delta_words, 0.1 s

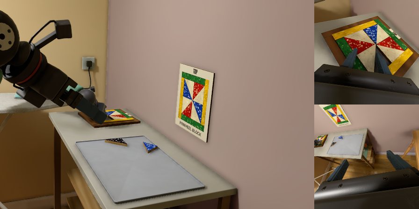R -131 168 625, 52 60 61, 69 12 -71, 110. L -263 506 1725, 20 59 78, 97 0 -24, 52. Base. Camera 540, 2 24 97, 100 -7 0

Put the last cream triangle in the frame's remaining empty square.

R tipaway 0 L right 0 tipaway 0 open 15 B500500500
